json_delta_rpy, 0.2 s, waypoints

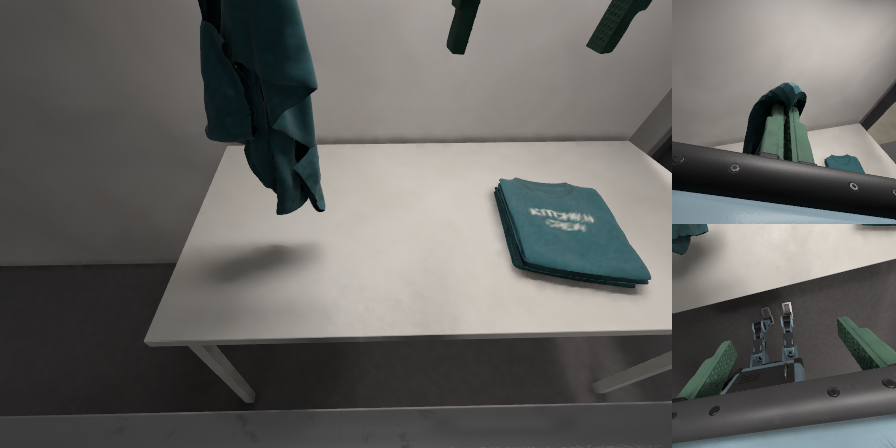R 393 -166 1350, 2 0 -100, 0 -100 0, 110. L 567 105 1668, 89 -37 -25, -39 -92 -1, 4. Base. Head -1 47. Camera 126 -1 1416, 68 -1 -73, -2 -100 0

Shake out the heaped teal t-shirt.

{"right": {"position": {"x": 3.6, "y": -0.6, "z": 7.6}, "rotation": {"roll": 0.0, "pitch": 0.6, "yaw": -0.1}}, "left": {"position": {"x": 6.2, "y": 0.0, "z": 6.0}, "rotation": {"roll": 0.0, "pitch": 0.6, "yaw": 0.0}, "grip": 0.00}}
